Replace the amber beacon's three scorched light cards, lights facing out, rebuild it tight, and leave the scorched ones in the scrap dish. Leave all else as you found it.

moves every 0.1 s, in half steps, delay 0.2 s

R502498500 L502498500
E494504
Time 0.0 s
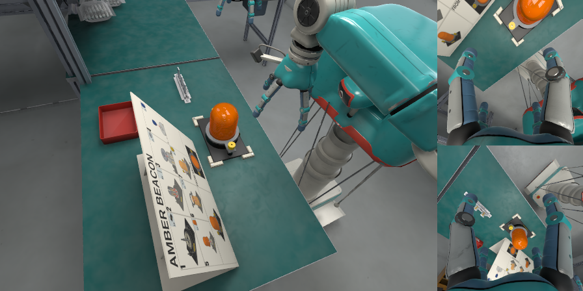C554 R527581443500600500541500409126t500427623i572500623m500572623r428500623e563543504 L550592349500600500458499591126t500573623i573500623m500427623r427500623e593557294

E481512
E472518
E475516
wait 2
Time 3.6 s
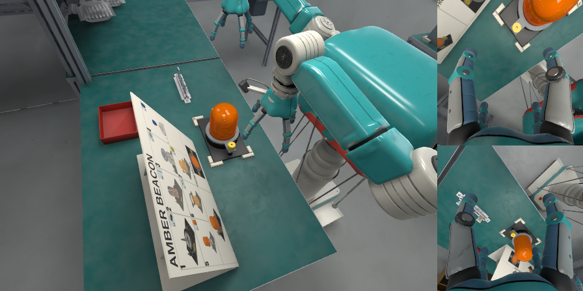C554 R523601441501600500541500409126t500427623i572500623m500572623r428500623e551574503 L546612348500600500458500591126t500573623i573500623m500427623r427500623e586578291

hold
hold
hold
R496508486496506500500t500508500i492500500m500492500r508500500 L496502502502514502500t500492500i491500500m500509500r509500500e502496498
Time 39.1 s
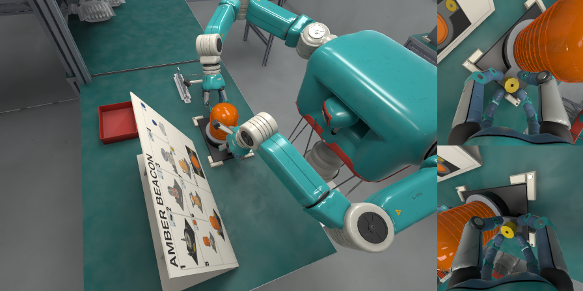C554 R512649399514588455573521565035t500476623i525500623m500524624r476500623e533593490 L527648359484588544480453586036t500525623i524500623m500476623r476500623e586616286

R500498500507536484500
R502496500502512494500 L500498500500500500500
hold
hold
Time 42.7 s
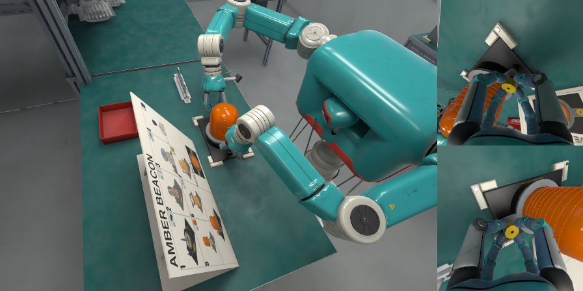C554 R512649399512591461433479429022t500483622i520500623m500518624r483500622e531601488 L526647359486591538533541415024t500518622i517500622m500480623r483500622e584617290

R500496502497530484500t500496500i504500500m500503499r496500500e506492510 L502496500503528516500t500503500m500497500r497500500
R500496502499542478500 L502496500499544524500
R500496500505564468500t500497500i502500500m500504500r496500501 L502498500493564532500t500502501i503500501m500498500r496500501
R502498500511582458500 L502498502487582540500t500502501i503500501
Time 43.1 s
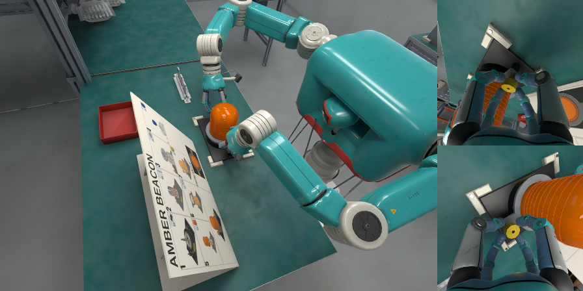C554 R512649400514589456418486445029t500479622i523500623m500521623r479500622e532600490 L526647359484589543509545411031t500521622i521500622m500477623r480500622e586619288

R502498500514594453500t500498501r497500501 L502496502484596547500t500503501i503500501m500499500r497500501
R502498500516600451500t500498501i501500500 L502496500482602551500m500499500r498500501
R502496500516602449500e500484498 L502496500480602551500r498500501
R502496500516602447500r499500500 L502496500480604553500i501500500
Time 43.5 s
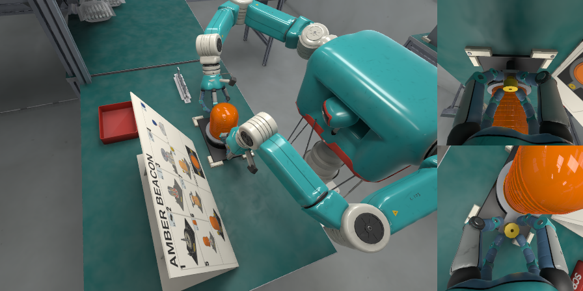C554 R512649399514588455402520508035t500476623i524500623m500524623r476500623e532598490 L527647359484588544439527425034t500524623i524500623m500476623r477500623e586618287

R500496502516600449500 L500496500482604553500
R500498502518602449500 L500498500482604551500
R502498502518602449500 L502498502480604551500
R502496500516602449500 L502498502480604553500
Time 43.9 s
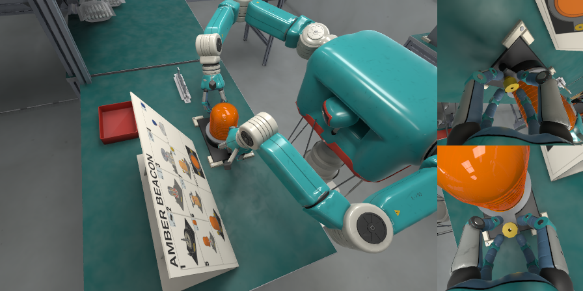C554 R512649399515588455448545572036t500475623i525500623m500524623r476500623e532596490 L526647359484588544401487489035t500524623i524500623m500476623r476500623e586616286

R502496500516602449500e502484500 L502496500482604553500
R502496500516602449500 L502496500482604551500e502506500
R502498500516602449500 L502498500480606551500
R502498502516600449500 L502498502480604551500
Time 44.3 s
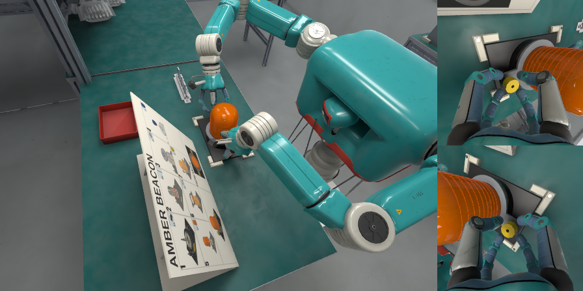C554 R512649399514588455529540587036t500475623i525500623m500524623r475500623e533593490 L527647359483588544433457561035t500524623i525500623m500476623r476500623e586616286

R502496502516602449500 L500496502482604551500
R502496500516602449500 L502496500482604553500
R502498500516600449500 L502498500482604553500
R500498500518602449500e500486496 L502498500482602551500
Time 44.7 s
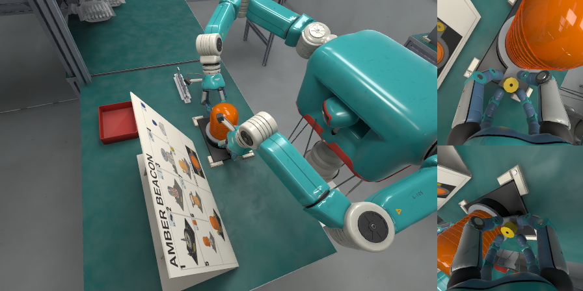C554 R512649399514588455590507542036t500475623i525500623m500524623r475500623e533591490 L527647359484588544513458590035t500524623i525500623m500476623r476500623e586615286

R502496502518602447500 L500498500483586543500
R502496500516602449500 L500496500487564532500
R500498500516602449500 L500496500493536518500
R502498500516602449500
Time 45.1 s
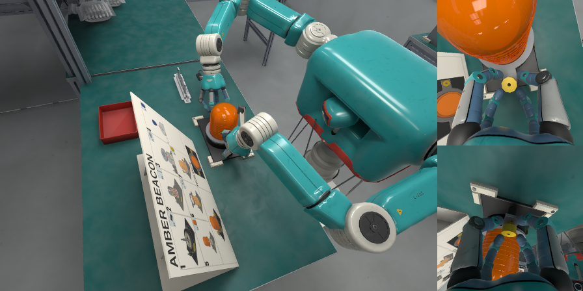C554 R512649399514588455590470469036t500475623i525500623m500524623r475500623e533589489 L526647359483588544573481565035t500524623i525500623m500476623r476500623e586615286

R502496500516600449500e502480496 L502498500
R502496502516598451500
R502496500515584457500
R502498500511564468500
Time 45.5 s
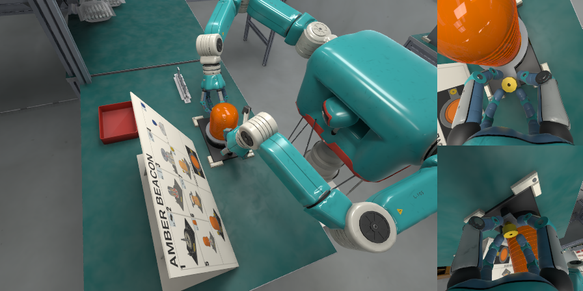C554 R512649399513588455530453417036t500475623i525500623m500524623r475500623e533585488 L527647359483588544578484561035t500524623i525500623m500476623r476500623e586615286

R500498500505536482500
hold
hold
R502496502500500500500
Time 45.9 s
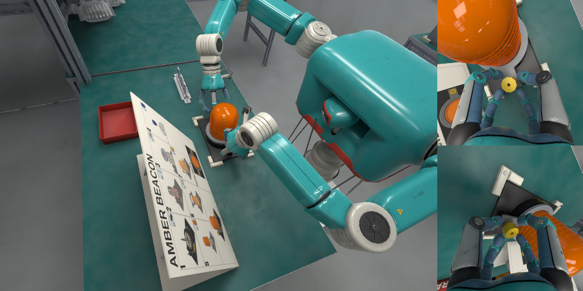C554 R512649399514588455496455411036t500475623i525500623m500524623r475500623e533585488 L527647359483588544577484561035t500524623i525500623m500476623r476500623e586615286

hold
hold
R502498500
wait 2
R502498500502494504500t500505500i496500500m500495500r505500500 L502496502498496496500t500496500i495500500m500505500r505500500
R502496500504488508500 L502496502496490492500
R502496500504482512500t500505500i496500500m500495500r505500500 L500496502496482490500t500496500i495500500m500505500r505500500
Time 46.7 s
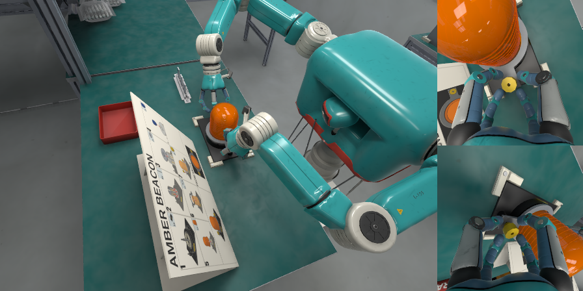C554 R512649400514589456498456410034t500476623i524500623m500524623r476500623e533585488 L527647359484589543576484562034t500524623i524500623m500476623r476500623e585614286

R500496500504476514500t500504500i496500500m500495500r505500500 L502496502498474486500t500496500i495500500m500505500r505500500
R500496498503462520500t500503500i496500500m500499500 L502496502499460480500t500499500i497500499m500502499r503500499
R502496500499446526500t500501499i499500499m500497498r502500499 L502496502501446474500t500497498i493500497m500506497r507500497
R504496500495430530500t500504498i495500497m500492496r506500497 L502498502507428470500t500498499i495500498m500504498r504500498
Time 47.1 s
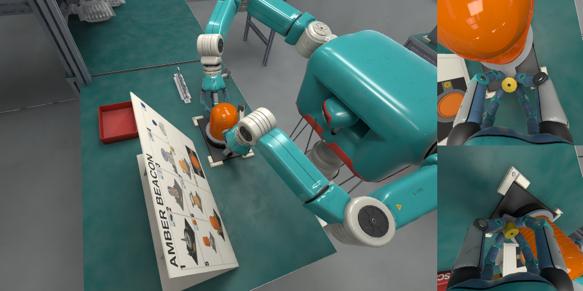C554 R512649399512591461520460411025t500482623i519500623m500520624r482500623e532584486 L527647359486591539560477576024t500519623i520500624m500482623r482500623e584612288

R502496500491418532500i496500498r505500497 L502498502511412466500t500497499i494500498m500504499r504500498
R502498502489412534500t500502499i498500499m500494498r504500498 L502496500513404464500
R502496502487412536500t500502499i499500500 L502496500513404462500
R502496502487412536500m500496499e500506502 L502498500515406461500m500504499r504500499
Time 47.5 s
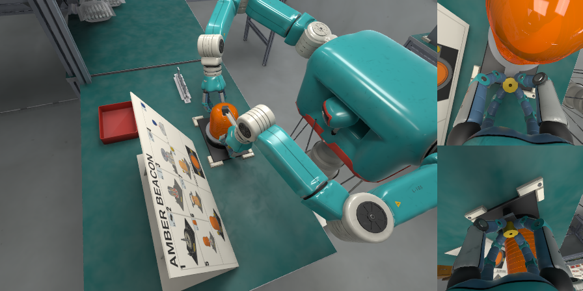C554 R512649399512592463573467441023t500482623i517500621m500519623r482500623e531586486 L526647359486592536499463593022t500518622i517500623m500483622r484500622e584611289

R500496502487412536500t500503499i498500500m500496499r504500498 L502498502515406463500t500497499m500505498e500514504
R500498500489412536500i497500499r505500498 L502498502515404463500r505500498
R502498502489412536500t500504498i496500498m500495498r506500497 L502498502515404461500t500496498i495500498
R502496502487412534500t500502499i499500499m500498499r504500498 L502498502513404462500m500505498r506500497
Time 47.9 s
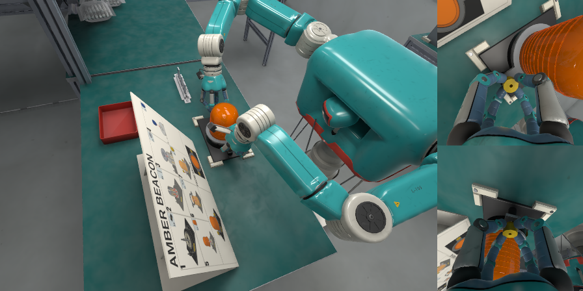C554 R512649399511592463599488502021t500483622i517500622m500518623r482500623e531588486 L526647359486592537431464563021t500518623i517500622m500484622r484500623e584613290

R502496502487412534500i499500500 L502498502513404462500
R502496500489418532500e500502502 L502498502515404463500r507500497
R502496500493428528500r506499498 L502498502515404463500
R502496500499444524500i498499500r505499498 L502498502515404463500
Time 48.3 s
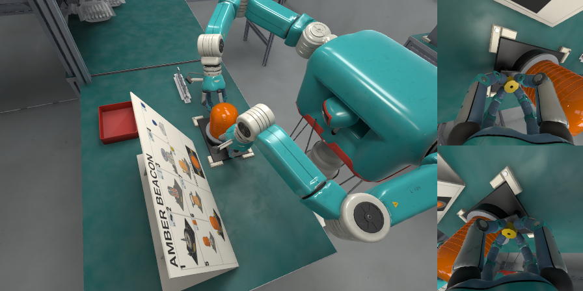C554 R512649399512592462579514560021t500483622i517500621m500517622r482500623e531590486 L526647359486592536401486498020t500518622i516500622m500484622r483500623e584613290

R502496500505460520500i498499499m499499500r504499498 L502498502515406463500
R502496500515474516500i498499499r504499498 L502498502513416466500
R502494498522482513500i498499499r504499498 L502498502511428470500i497500500m499505498r509500496
R502494498526490511500i498499499r504499499 L502496502503442476500
